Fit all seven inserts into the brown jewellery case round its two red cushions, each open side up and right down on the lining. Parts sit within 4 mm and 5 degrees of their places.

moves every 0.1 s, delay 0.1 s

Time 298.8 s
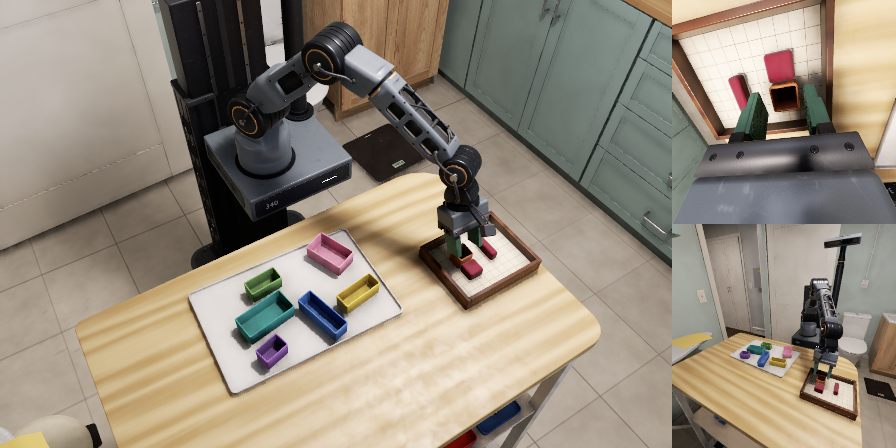C551 R570751440517594471414500450046e498668497

R472482489
R460486483500499500500
R453491481500498500500
R450496480500498500500
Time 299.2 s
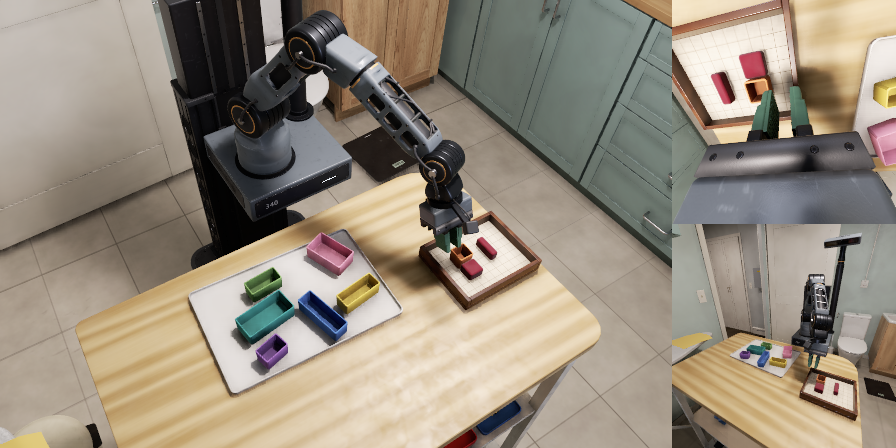C551 R557744435517594471414500449014e490662498

R450498480500498500500
R450500480500497500500
R450500480500497500500
R450500480500498500500
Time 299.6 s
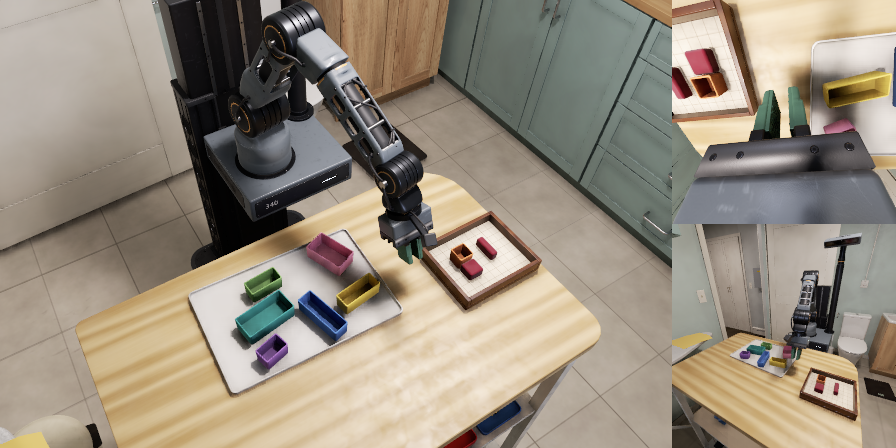C551 R536743426519594472416500445014e479657498

R451500480500498500500
R450500480500498500500
R450500479500498500500
R450500479500497499500
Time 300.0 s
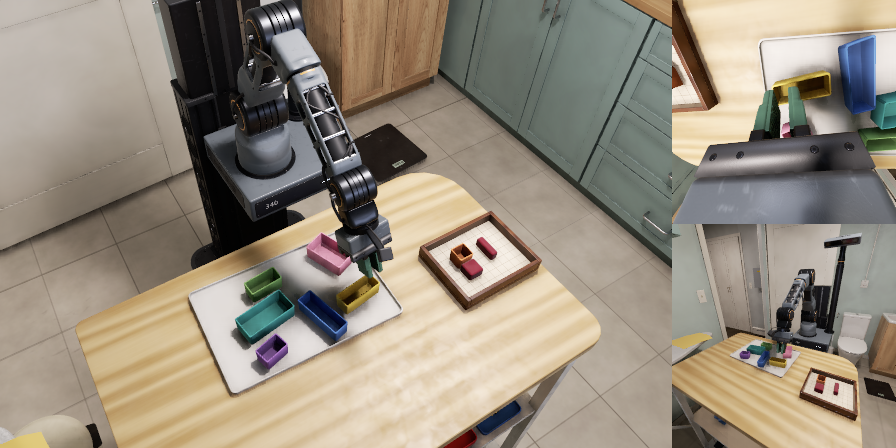C551 R515743418520594473418501443014e471655497

R451500480
R450500480500498500500
R451500480500497500500
R450501479500497500500
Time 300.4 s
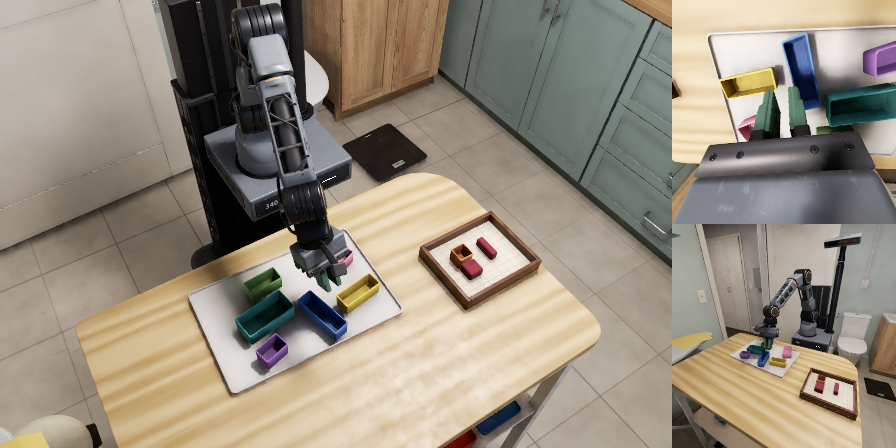C551 R494743410522594474420502440014e464655495

R450501480500498500500
R450501480500498500500
R451503480500498500500
R454505480500498500500
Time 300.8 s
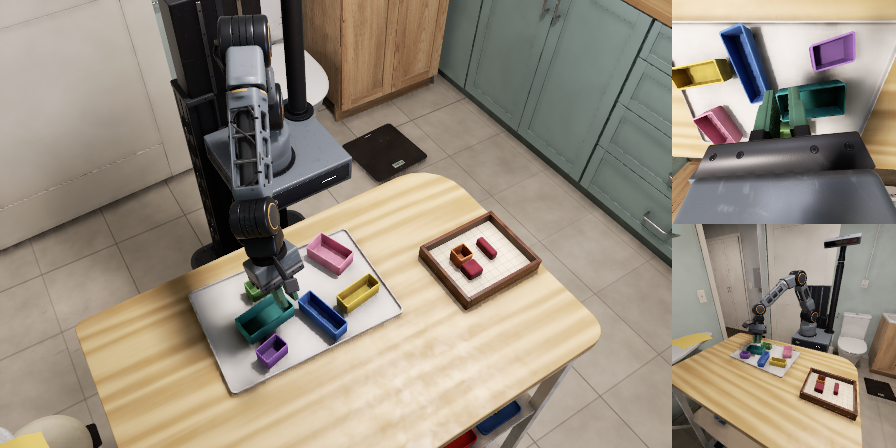C551 R473744401524594475423503436014e457657489

R458508482500498500500
R466511486
R475513490
R485513494
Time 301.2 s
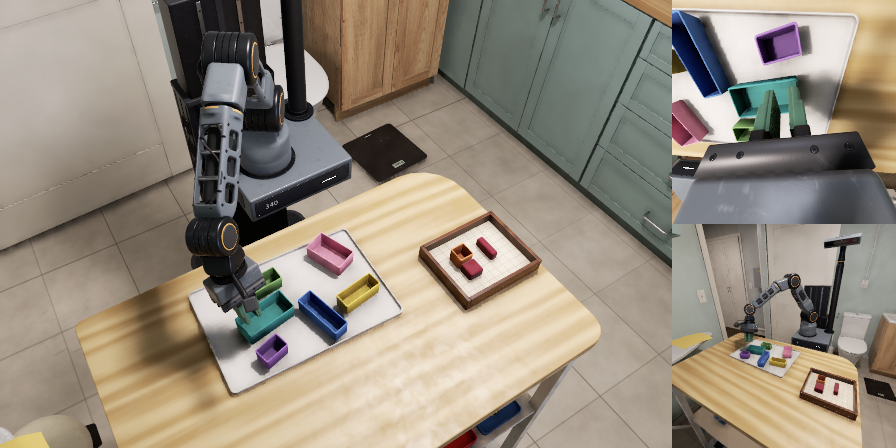C551 R457747394525594476424503435014e451661482

R493510497
R498506499
hold
hold
